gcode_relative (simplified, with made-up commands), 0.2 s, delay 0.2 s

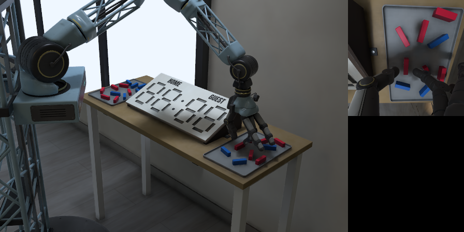R 765 -8 54, 2 -3 -100, 58 -81 4, 33, tips 0 -29 176, 30 124 157, 0 27 178, -30 122 159. Base. Camera 331 -1405 822, 11 90 -43, 99 -12 1

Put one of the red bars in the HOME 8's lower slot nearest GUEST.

G91 G1 X1.5 Y0.0 Z-12.3 A0.0 B0.0 C0.2 S26.0
M100 (thumb) 0.0 3.8 0.0
M100 (middle) 0.0 -4.1 0.1
M100 (ring) 0.0 -1.0 1.0
